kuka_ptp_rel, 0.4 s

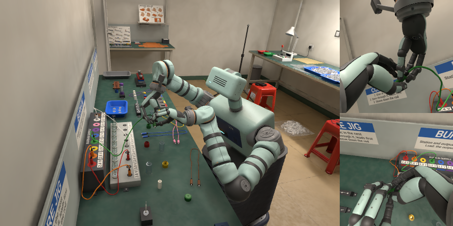R joints 140 46 -73 74 131 -103 146, 619 26 322, -1 67 -75, 75 -49 -44, 5, tips 12 29 104, 21 47 106, 5 47 105. L joints 92 41 -29 124 42 -103 107, 617 38 321, 76 -41 -51, -61 -17 -77, 21, tips 12 -22 104, 20 -56 106, 5 -56 105. Torso joints 71. Base. Camera 980 717 747, -48 -76 -45, -86 51 5

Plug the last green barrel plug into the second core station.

R: GRIP(0.0)
L: PTP_REL {A1 0.06, A2 0.11, A3 0.62, A4 0.76, A5 1.00, A6 -1.12, A7 0.19}
L: GRIP(21.0)
L: SET_thumb({thumb_x 0.5, thumb_y -1.4, thumb_z 0.4})
L: SET_middle({middle_x 1.0, middle_y 0.7, middle_z 0.0})
